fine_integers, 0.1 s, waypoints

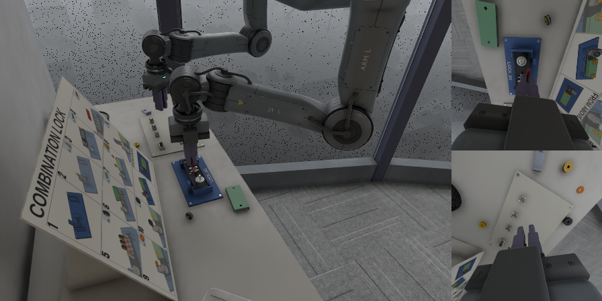R 346 -245 90, 1 0 -100, -78 -62 0, 11. L 336 79 94, -1 1 -100, 99 -16 -1, 4. Base. Camera 494 698 595, -31 -74 -60, -93 37 2
34552,-24464,9014,-28284,13652,-85,1081,33601,7898,9404,-23835,-20334,4,360,0,0,0

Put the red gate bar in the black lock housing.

34504,-24458,9031,-28284,13671,-114,1081,33658,4321,8404,-22824,-21509,41,0,48,-28,0
